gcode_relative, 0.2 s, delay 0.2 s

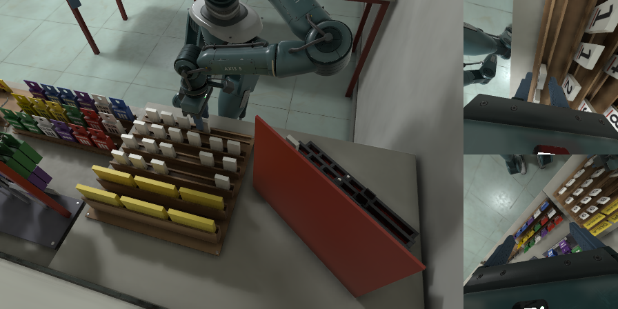R 416 26 374, 0 0 -100, 0 100 0, 110. L 280 291 53, -1 -1 -100, 85 53 -1, 34. Base. Camera 548 776 695, -33 -44 -84, -76 65 -4

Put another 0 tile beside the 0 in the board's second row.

G4 P0
